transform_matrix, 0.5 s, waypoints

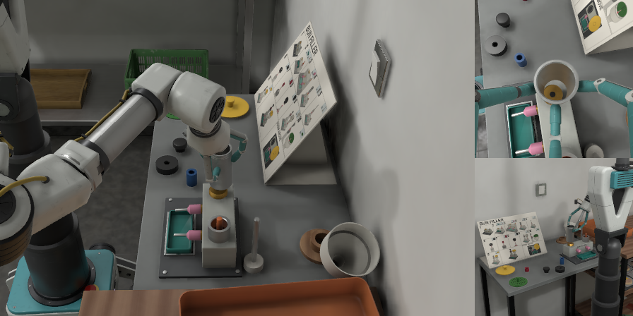R 453 -167 137, 14 46 -88, 75 -63 -21, 39, tips 0 -30 198, 31 19 199, -9 8 195. Camera 396 -1048 897, 9 76 -64, 100 -9 3
matrix: 0.649 0.748 0.139 0.453 0.628 -0.629 0.458 -0.167 0.430 -0.210 -0.878 0.137; gripper: 0.039; thumb: 0.000 -0.030 0.198; index: 0.031 0.019 0.199; middle: -0.009 0.008 0.195

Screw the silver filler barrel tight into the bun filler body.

matrix: 0.663 0.738 0.122 0.450 0.622 -0.635 0.458 -0.169 0.415 -0.228 -0.880 0.133; gripper: 0.024; thumb: 0.001 -0.013 0.194; index: 0.008 -0.004 0.190; middle: -0.007 0.010 0.195
